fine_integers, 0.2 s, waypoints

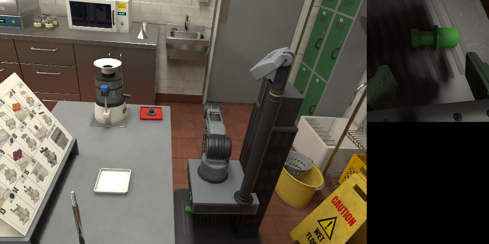R 91 -90 333, 23 63 -75, 97 -21 12, 94. Base. Camera 356 991 1555, -10 -84 -54, -99 6 9
9149,-9020,33281,-20213,-17014,-8717,9383,0,0,0

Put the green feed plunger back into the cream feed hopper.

9513,-6864,32737,-21219,-14732,-8857,9383,2,-1,2
